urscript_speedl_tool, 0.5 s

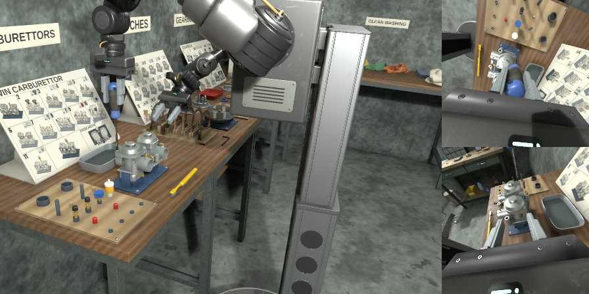R -173 419 1186, -33 42 -84, -93 0 37, 48. L -280 299 982, -2 100 -4, -96 0 30, 33. Base. Camera 1428, 3 40 92, 100 -6 0

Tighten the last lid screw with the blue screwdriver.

speedl(in_tool([0.000, 0.000, 0.000, 0.00, 0.00, 0.00]), a=5) # right
rq_move(145) # right
speedl(in_tool([-0.006, 0.011, 0.000, -0.10, 0.00, 2.19]), a=5) # left
rq_move(255) # left
set_base([0.000, 0.000, 0.000])
